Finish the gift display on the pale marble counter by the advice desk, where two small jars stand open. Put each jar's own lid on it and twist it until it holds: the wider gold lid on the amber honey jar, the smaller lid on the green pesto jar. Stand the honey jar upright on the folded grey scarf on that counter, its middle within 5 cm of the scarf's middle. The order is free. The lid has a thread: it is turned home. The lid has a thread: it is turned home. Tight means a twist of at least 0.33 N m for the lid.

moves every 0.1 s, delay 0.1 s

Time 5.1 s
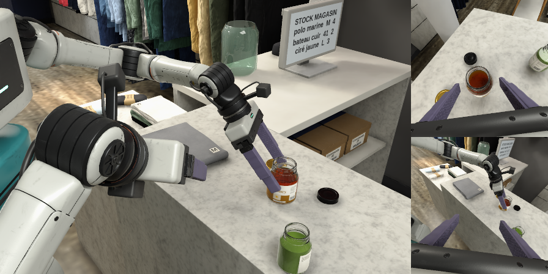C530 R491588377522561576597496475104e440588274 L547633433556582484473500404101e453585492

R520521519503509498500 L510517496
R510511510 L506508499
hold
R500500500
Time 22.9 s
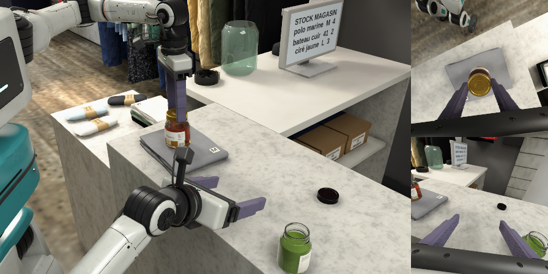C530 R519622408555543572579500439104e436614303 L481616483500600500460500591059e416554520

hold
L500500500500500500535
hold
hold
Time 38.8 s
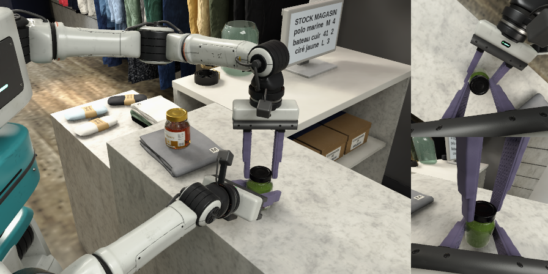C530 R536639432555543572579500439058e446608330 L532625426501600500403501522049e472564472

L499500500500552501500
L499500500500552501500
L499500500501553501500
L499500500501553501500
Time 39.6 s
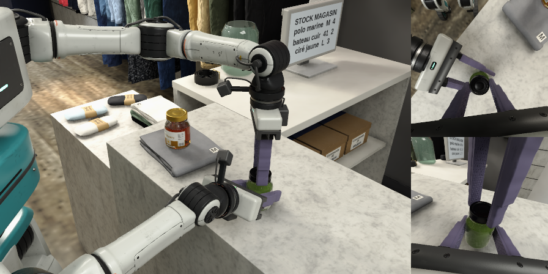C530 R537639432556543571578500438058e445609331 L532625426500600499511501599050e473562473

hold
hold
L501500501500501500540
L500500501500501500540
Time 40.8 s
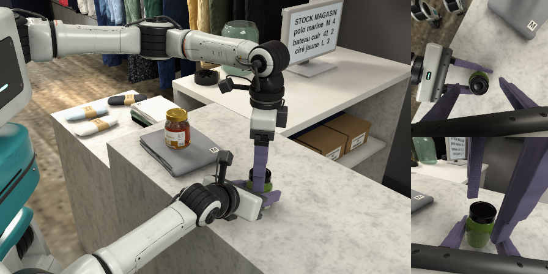C530 R536639432555543572579500439057e446608330 L532625426500600500519500598100e473562473

L500499499
L500487500
R500499499 L500472500
R501491496 L498461501497500495500
R502480491 L496456502492500489500
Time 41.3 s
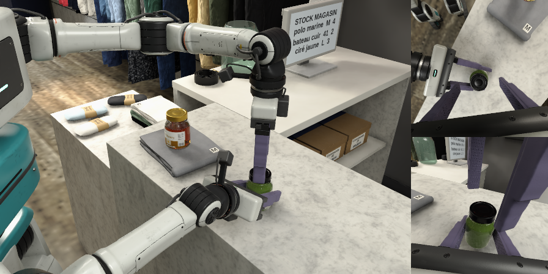C530 R537638431555543572579500439057e446608329 L531614426503600498519501598100e472558475

R505476475500502500500 L490461507490500486500
R508482456500504500500 L483471511490500486500
R512490443500504500500 L477480514490500486500
R514495441500504500500 L474485517490500486500
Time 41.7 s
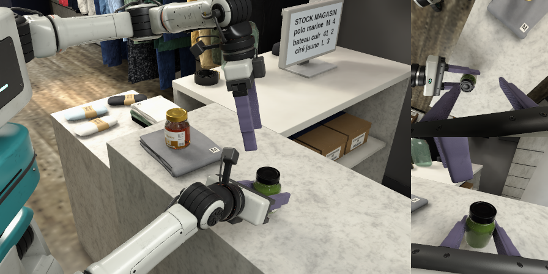C530 R540630413558543569576500435057e446609317 L525600431526595484520511597100e459556496

R515498443500504499500 L476489516491500488500
R516502446500504499500 L481492512493500491500
R514508457500504500500 L489496507496500496500
R509513471500503500500 L496499503499501499500
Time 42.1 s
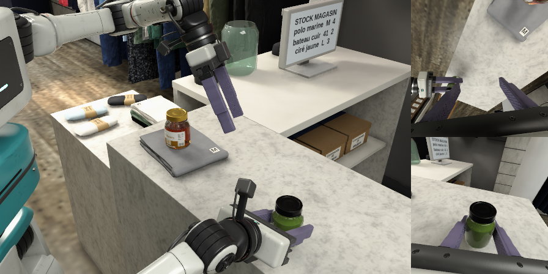C530 R547631391562543566572500431057e444607303 L516596436540588475522518596100e443557509

R505515484500502500500
R502513492
R501511498
R500509500
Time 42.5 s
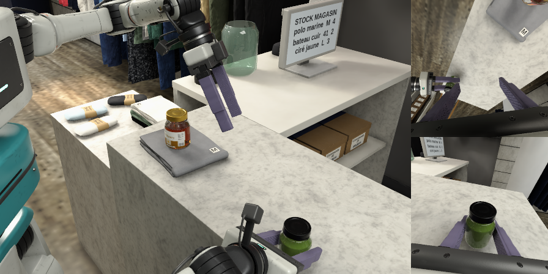C530 R549637386563543564571500430057e443608302 L516596436540588474523518596100e443557509

R500505500
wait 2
R500500500500500500540
R500500500500500500540
R500500500500500500540
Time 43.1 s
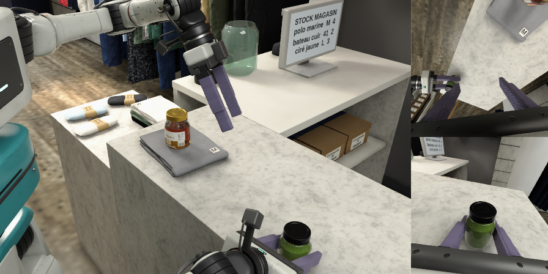C530 R549639386563543564571500430057e443608302 L516596436540588474523518596100e443557509

R500500500500500500540
R499501500500500500534
hold
hold
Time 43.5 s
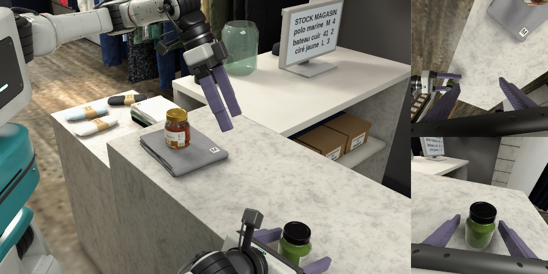C530 R549639386564542564571500430097e442608302 L516596436540588474523518596100e443557509

hold
hold
hold
R497498497
R490492490
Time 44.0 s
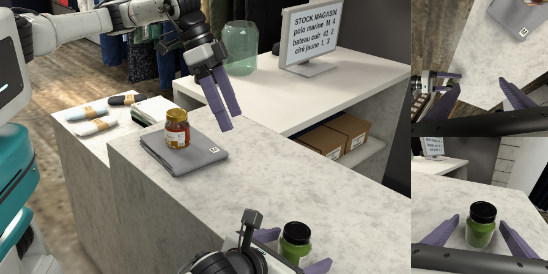C530 R549639386564543564571500430103e442608302 L516596436540588474523518596100e443557509

R482485482
R475480476
R471479473
R470477471
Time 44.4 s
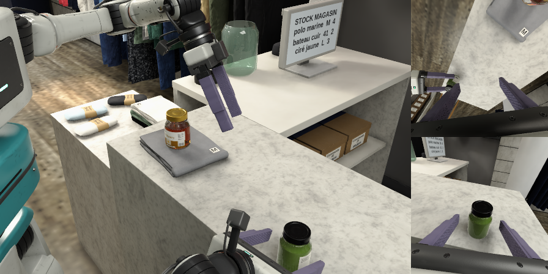C530 R540632377564543564571500430103e434609289 L516596436540588474523518596100e443557509

R473478474
R478483480
R485489486
R493494493
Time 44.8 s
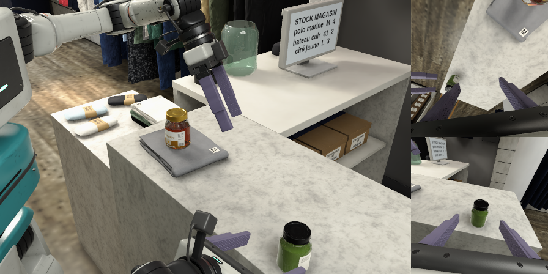C530 R529623366564543564571500430103e426606278 L516596436540588474523518596100e443557509

hold
hold
hold
hold
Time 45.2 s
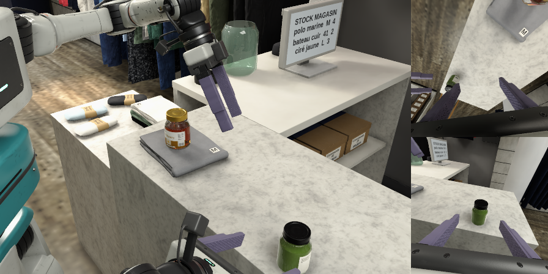C530 R528622365564543564571500430103e426606277 L516597436540588474523518596100e443557509

hold
hold
hold
hold
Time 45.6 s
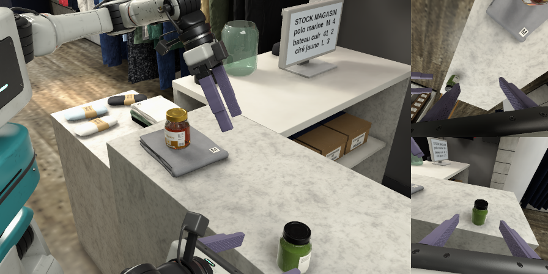C530 R528622365564543564571500430103e426606278 L516596436540588474523518596100e443557509

hold
hold
hold
hold
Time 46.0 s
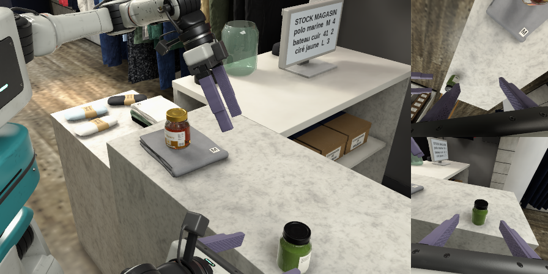C530 R528622365564543564571500430103e426606278 L516596436540588474523518596100e443557509

done
